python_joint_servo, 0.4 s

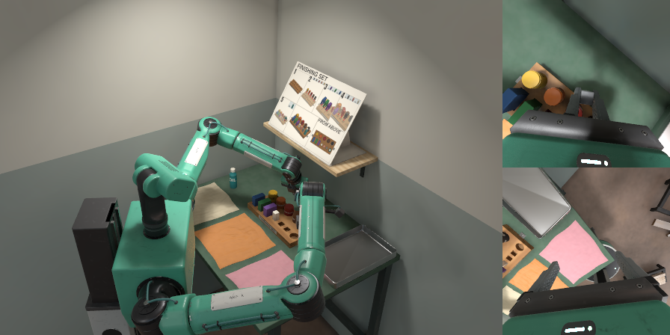R joints 106 9 -85 88 -74 98 -99, 534 68 267, 0 0 -100, 0 -100 0, 110. L joints -43 112 30 103 75 -72 93, 571 572 113, 22 38 -90, 87 -50 0, 22. Torso joints 545. Base. Camera 299 -1094 1321, 3 84 -54, 100 -5 -1
right.servo_j([1.855, 0.154, -1.477, 1.529, -1.294, 1.715, -1.732])
right.gripper.move(0.110)
left.servo_j([-0.742, 1.951, 0.523, 1.801, 1.307, -1.254, 1.625])
left.gripper.move(0.022)
torso.move(0.545)
base.move(0.000, 0.000, 0.000)

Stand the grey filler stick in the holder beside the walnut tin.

left.servo_j([-0.673, 1.903, 0.508, 1.986, 1.249, -1.246, 1.561])
left.gripper.move(0.018)
